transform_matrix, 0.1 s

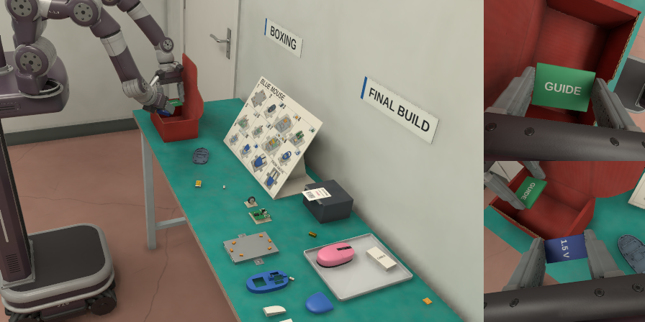R 466 -156 969, 57 51 -64, 67 -75 -1, 51. L 541 0 919, 5 -31 -95, -99 -14 0, 74. Base. Camera 61 -1666 1698, 38 77 -52, 91 -40 6
right matrix: 0.484 0.665 0.569 0.466 0.424 -0.747 0.513 -0.156 0.766 -0.007 -0.643 0.969; gripper: 0.051
left matrix: 0.129 -0.991 0.047 0.541 -0.940 -0.137 -0.313 0.000 0.317 -0.004 -0.948 0.919; gripper: 0.074
base: 0.000 0.000 0.000

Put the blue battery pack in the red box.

right matrix: 0.484 0.665 0.569 0.466 0.424 -0.747 0.512 -0.156 0.765 -0.007 -0.644 0.969; gripper: 0.049
left matrix: 0.129 -0.991 0.047 0.541 -0.940 -0.137 -0.313 0.001 0.317 -0.004 -0.949 0.902; gripper: 0.072
